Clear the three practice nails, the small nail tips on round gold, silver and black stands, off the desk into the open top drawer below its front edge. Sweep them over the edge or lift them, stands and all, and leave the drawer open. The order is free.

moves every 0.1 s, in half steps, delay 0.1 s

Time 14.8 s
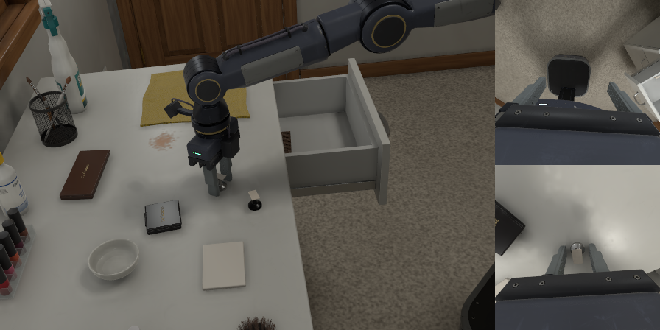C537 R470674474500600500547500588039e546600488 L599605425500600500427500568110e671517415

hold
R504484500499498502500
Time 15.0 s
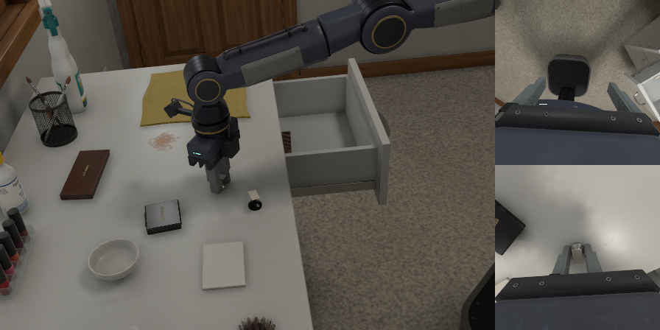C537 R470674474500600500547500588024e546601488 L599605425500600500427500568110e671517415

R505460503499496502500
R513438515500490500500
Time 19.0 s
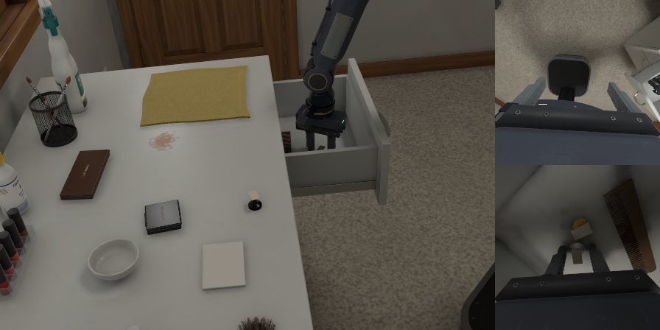C537 R525717549500600500412500547040e553585543 L599605425500600500427500568110e671517415

hold
R503494499
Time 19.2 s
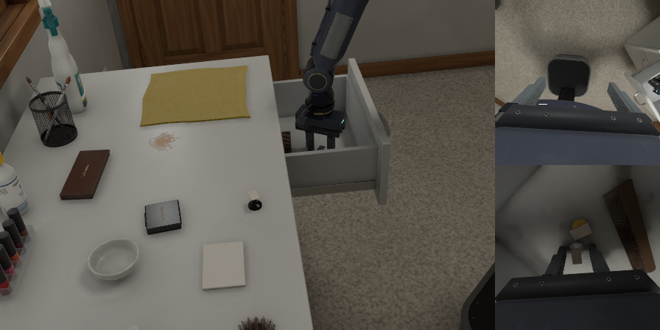C537 R525717550500600500412500547040e553585543 L599605425500600500427500568110e671517415

R503472499
R502444501
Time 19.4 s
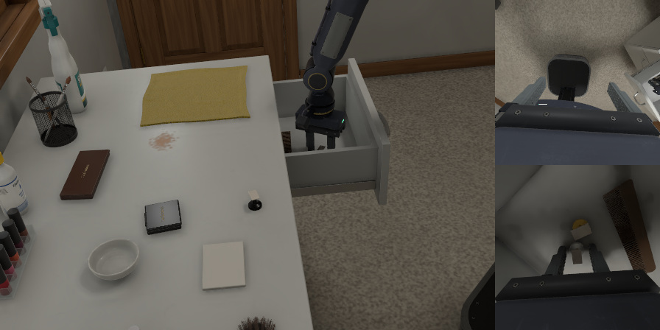C537 R525716549500600500412500547040e553584543 L599605425500600500427500568110e671517415

R500414500500496500500
R503396499500492500500
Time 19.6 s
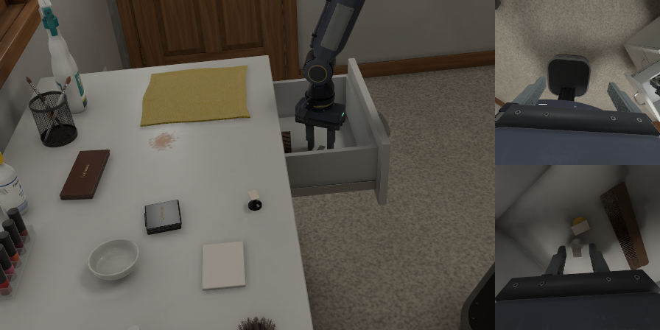C537 R525710550500600500412500547040e554580543 L599605425500600500427500568110e671517415

R503388499500486500500
R503386499500484500500
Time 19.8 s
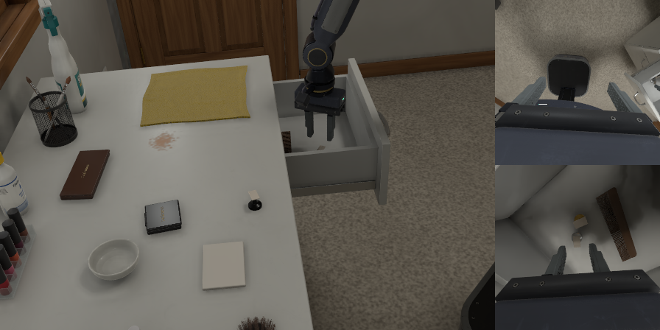C537 R525699549499600500410499544040e556571543 L599605425500600500427500568110e671517415

R500388496500482500500
R496390489498482499510
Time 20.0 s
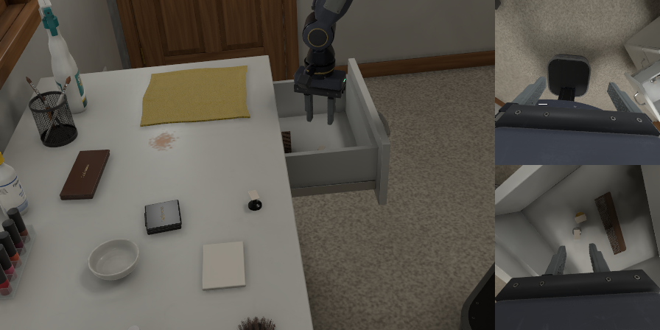C537 R525687549499600500408499538040e560561542 L599605425500600500427500568110e671517415

R492392476498480499500
R486402460500482500500
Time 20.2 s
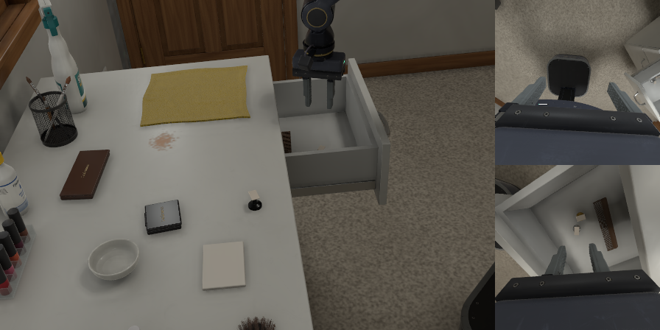C537 R525676548499600500405499532040e564552541 L599605425500600500427500568110e671517415

R477416442500482500500
R470432425500482500500
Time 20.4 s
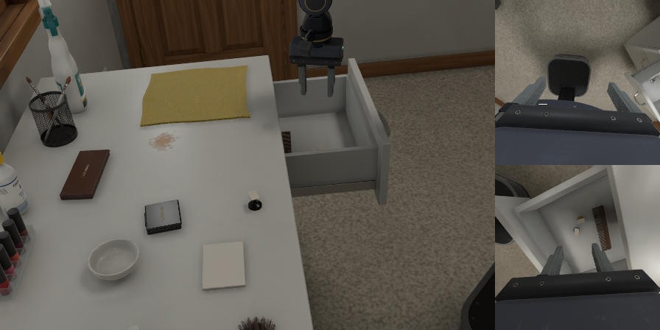C537 R523668545499600500404499527050e568545539 L599605425500600500427500568110e671517415

R464452411500482500500
R460472404500482500500
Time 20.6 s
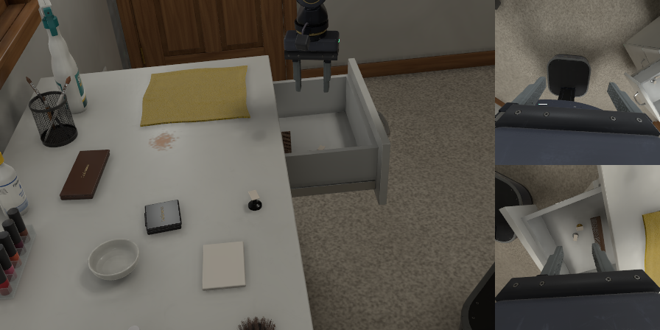C537 R520661537499600500402499520050e569540535 L599605425500600500427500568110e671517415

R458486399500482500500
R458496401500482500500
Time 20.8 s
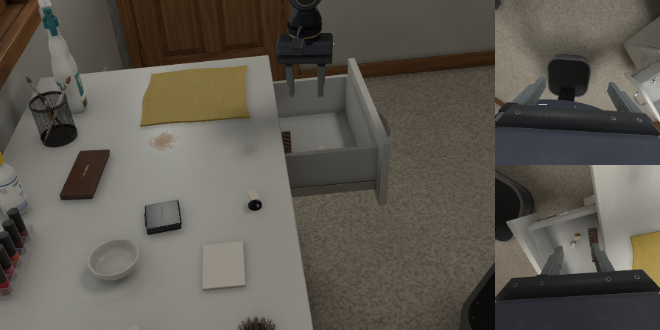C537 R515658525499600500401499513050e568540530 L599605425500600500427500568110e671517415

R459500397500482500500
R458500399500482500500
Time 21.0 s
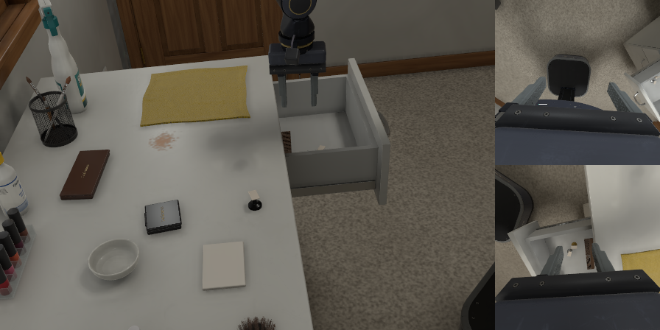C537 R510658515499600500400499506050e565541526 L599605425500600500427500568110e671517415

R458500396500482500500
R458500399500482500500
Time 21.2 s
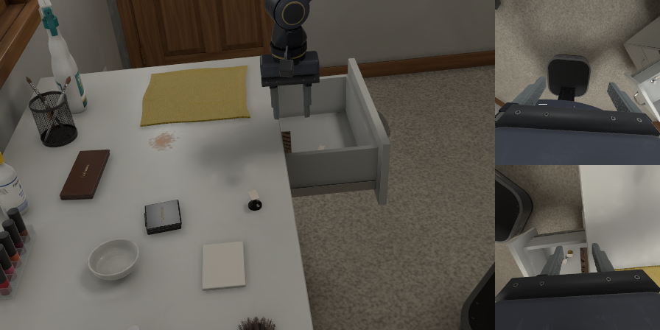C537 R506658504500600500400500500050e561544521 L599605425500600500427500568110e671517415

R458500399500482500500
R458500396499482502500
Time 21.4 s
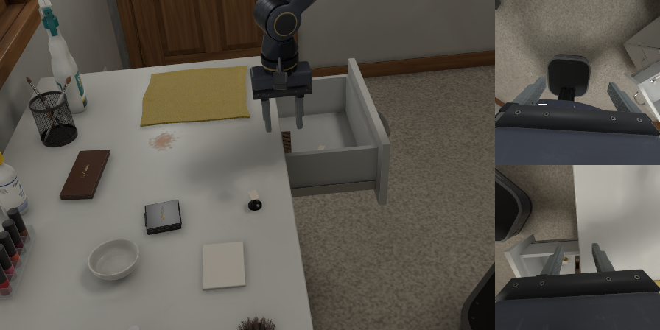C537 R501658494500600501400500493050e558547516 L599605425500600500427500568110e671517415

R458500399499482502500
R459500397499482502500
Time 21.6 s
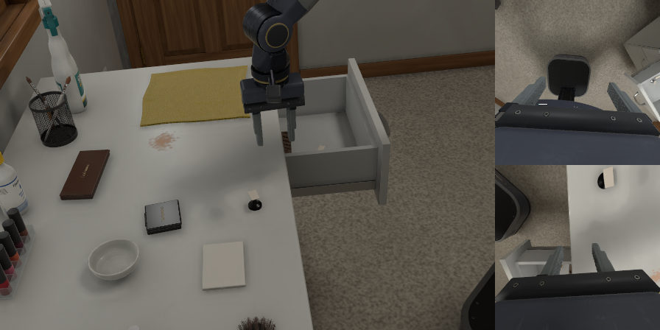C537 R496658483500600500401500487050e555551511 L599605425500600500427500568110e671517415

R463500404500484500500
R463502408500484500500
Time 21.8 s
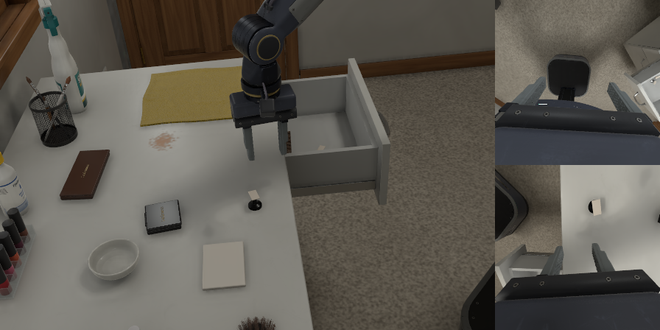C537 R493658476500600500402500482050e552556505 L599605425500600500427500568110e671517415

R469508427499486502500
R480512446499488502500
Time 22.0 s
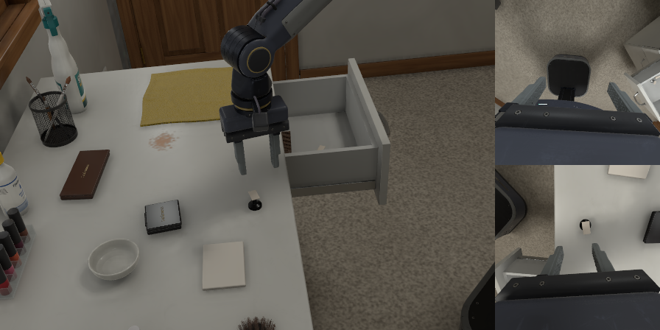C537 R489659466500600500403500477050e550562498 L599605425500600500427500568110e671517415

R492508471
hold
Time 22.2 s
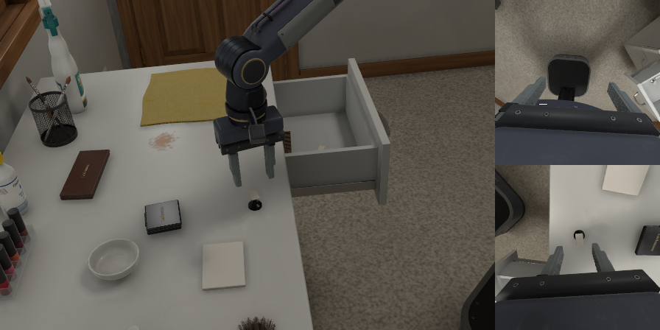C537 R486661459500600500404500472050e548566494 L599605425500600500427500568110e671517415

R500496500
hold
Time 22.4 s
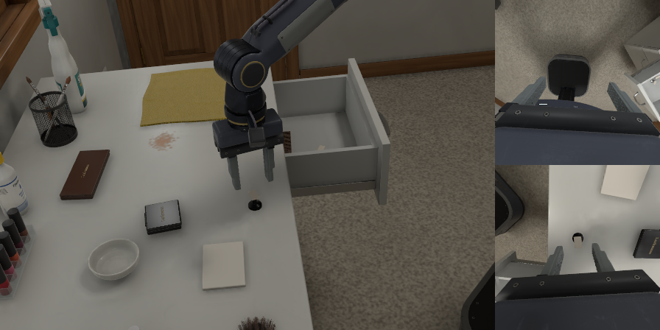C537 R486661459500600500404500472050e548568493 L599605425500600500427500568110e671517415

hold
R502520501
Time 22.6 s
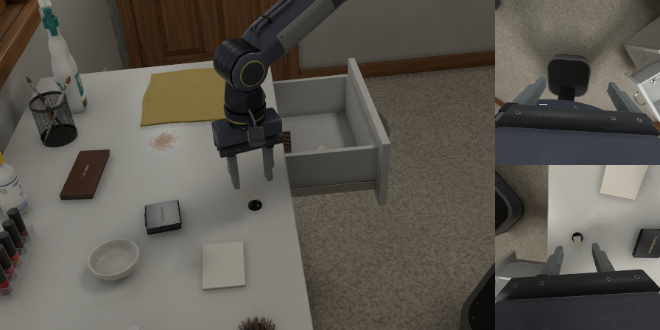C537 R486661459500600500404500472050e548567493 L599605425500600500427500568110e671517415

R500542500
R500554500
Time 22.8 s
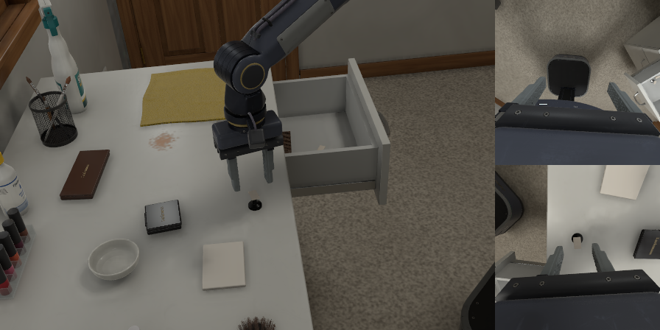C537 R486662459500600500404500472050e548568493 L599605425500600500427500568110e671517415

R501548498
R503540499
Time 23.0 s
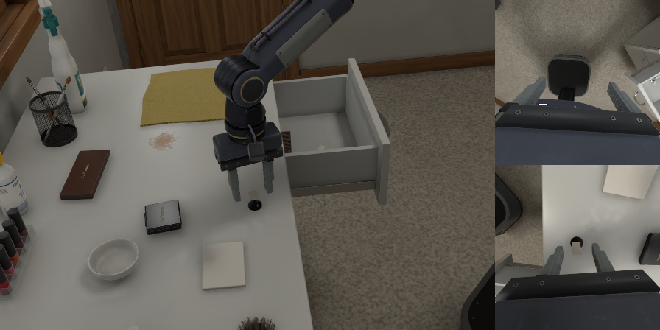C537 R485668459500600500404500472050e547572492 L599605425500600500427500568110e671517415

R502528501
R502512501
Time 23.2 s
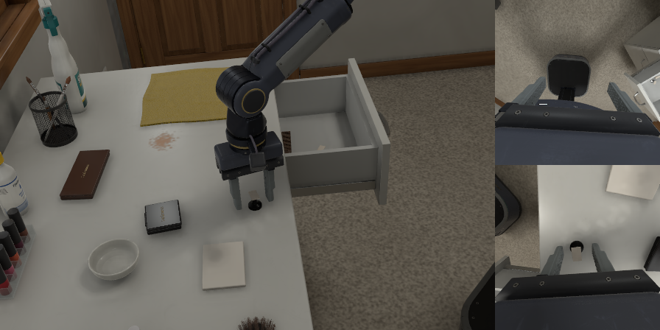C537 R486672458500600500404500472050e546576491 L599605425500600500427500568110e671517415

hold
hold
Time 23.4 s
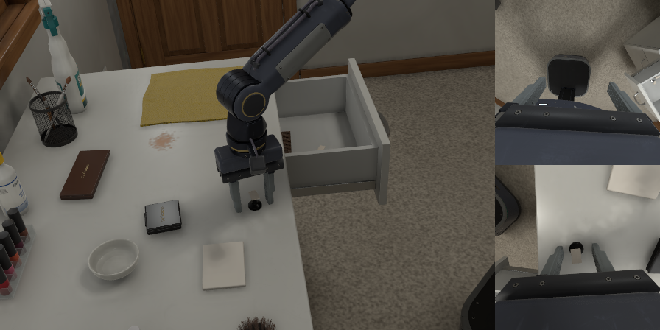C537 R485674459500600500404500472050e546577491 L599605425500600500427500568110e671517415

R503498499500500500469
hold
hold
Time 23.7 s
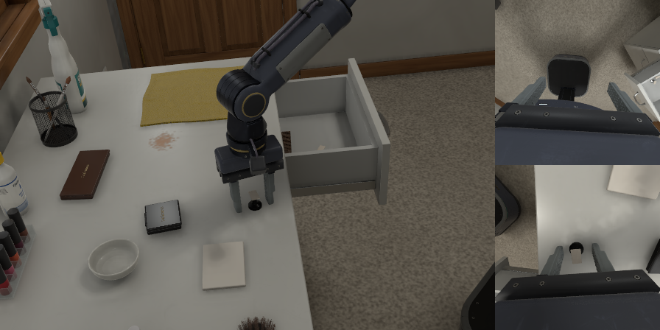C537 R485674458500600500404500472050e546577491 L599605425500600500427500568110e671517415

hold
hold
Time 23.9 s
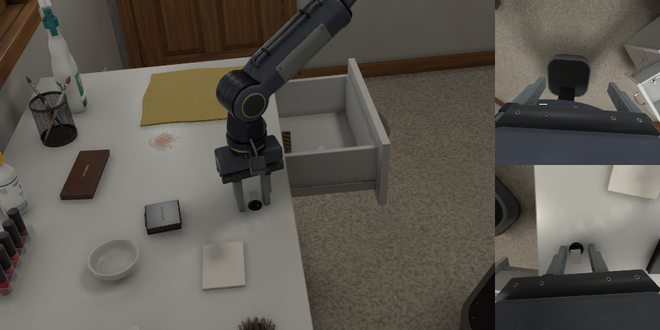C537 R485674458500600500404500472030e546577491 L599605425500600500427500568110e671517415

hold
R504492502
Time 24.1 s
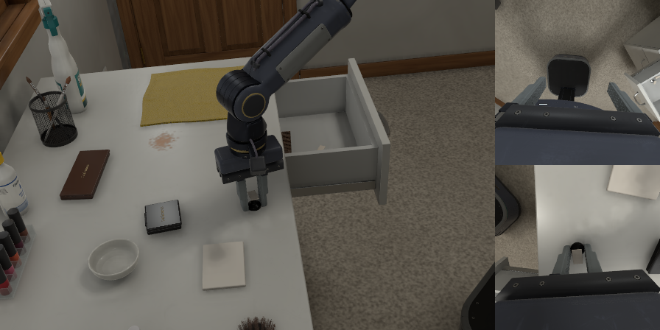C537 R485674458500600500404500472024e546577491 L599605425500600500427500568110e671517415

R503472504
R504448511
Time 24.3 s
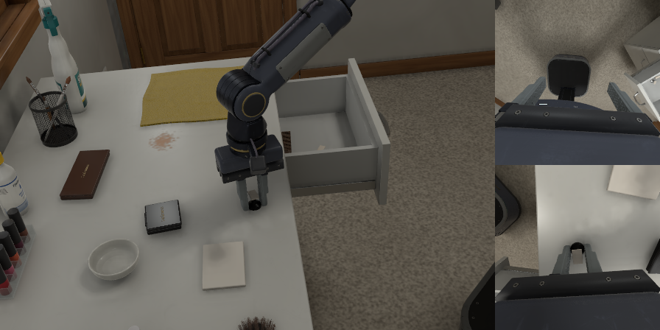C537 R486674459500600500404500472024e546577491 L599605425500600500427500568110e671517415

R509432536
R517434564
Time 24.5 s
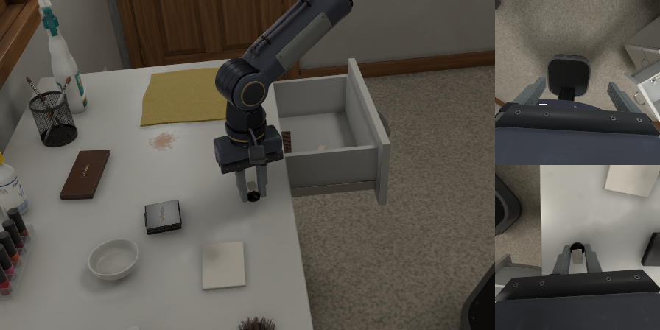C537 R486668460500600500404500472024e547573492 L599605425500600500427500568110e671517415

R522456591
R524478605
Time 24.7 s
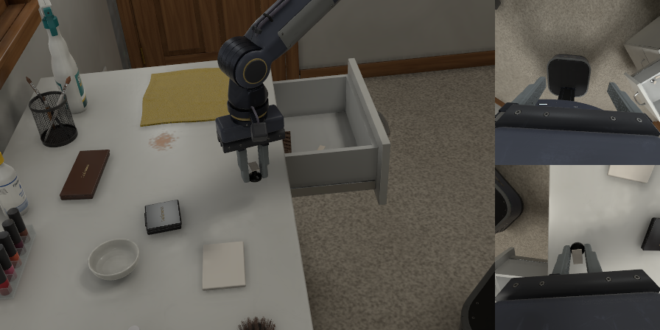C537 R487662467499600500404499472024e548566497 L599605425500600500427500568110e671517415

R525494613
R526496611
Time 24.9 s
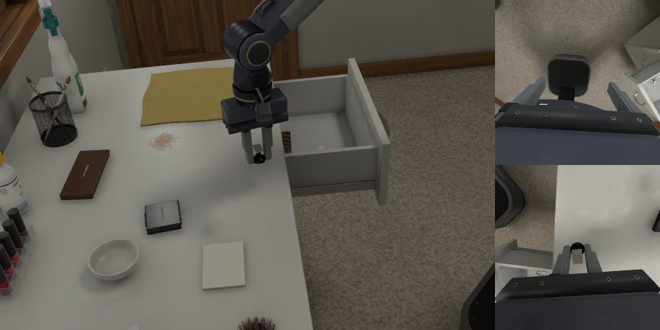C537 R490661479499600500404499472024e550560504 L599605426500600500427500568110e671517415

R526498611
R526498611
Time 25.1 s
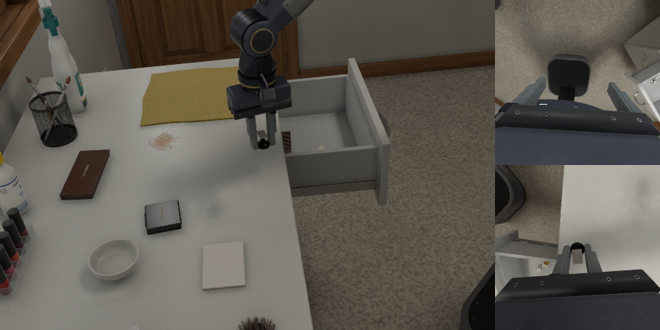C537 R492661490500600500404500472024e552557511 L599605425500600500427500568110e671517415

R524498610
R525498613
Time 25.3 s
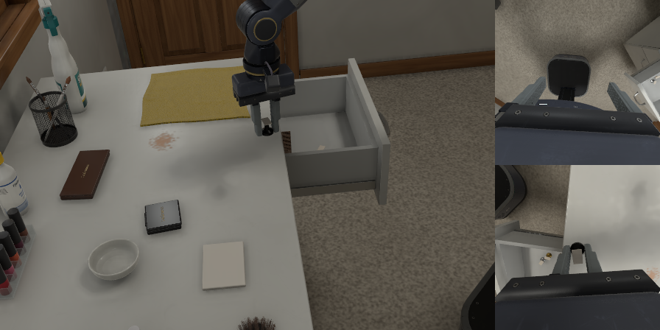C537 R494661501500600500404500472024e554554517 L599605425500600500427500568110e671517415

R527498612
R531496609
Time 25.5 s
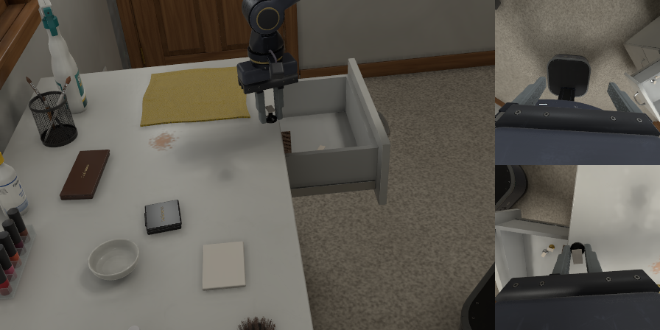C537 R497661513500600500404500472024e556553523 L599605425500600500427500568110e671517415

R539496606
R548496602500498500500
